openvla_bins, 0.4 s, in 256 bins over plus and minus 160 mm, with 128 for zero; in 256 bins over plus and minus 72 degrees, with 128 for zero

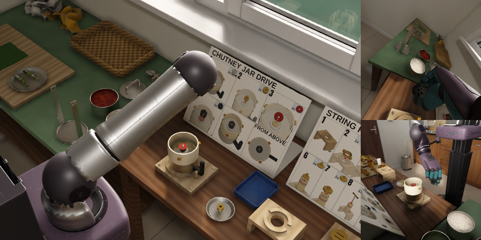R -103 17 1605, 0 72 70, -60 -56 57, 14, tips 17 26 124, 16 66 125, 7 45 62, -10 43 56, -22 42 51. Base. Camera 1313, 0 -71 -71

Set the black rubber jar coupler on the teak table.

118 174 180 128 165 165 0 128 128 128 128 128 128 128 128 128 128 128 128 128 128 128 128 128 128
